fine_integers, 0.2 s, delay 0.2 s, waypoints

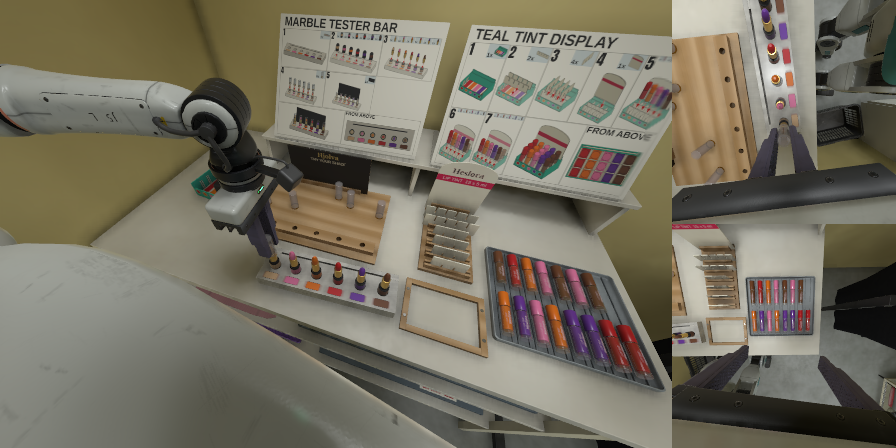R 420 -310 1132, 0 0 -100, 0 -100 0, 128. L 312 283 956, 0 0 -100, -97 -23 0, 21. Base. Head 28 49. Camera 138 37 1335, 57 31 -76, 47 -88 0
41991,-30985,113152,-31411,16,-3,12800,31190,28255,95630,24623,-19503,-48,2108,0,0,0,4893,8619

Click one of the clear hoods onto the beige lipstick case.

42018,-30939,113175,-31410,17,-1,12800,31231,28184,94108,24683,-19543,-144,1038,-77,0,4,4834,8607
